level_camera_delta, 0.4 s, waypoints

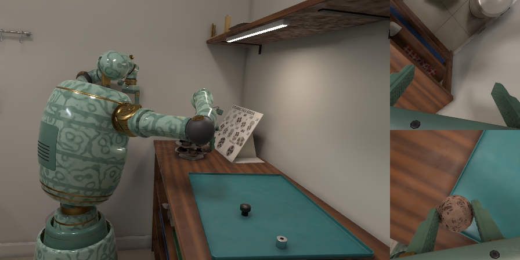R 72 304 1205, 18 97 18, 74 -1 -67, 46. L -363 209 1661, 0 100 0, -73 0 69, 110. Base. Camera 450, 1 19 98, 100 -6 0

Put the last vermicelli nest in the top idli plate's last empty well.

R466481650501496500497 L500500500500500500500
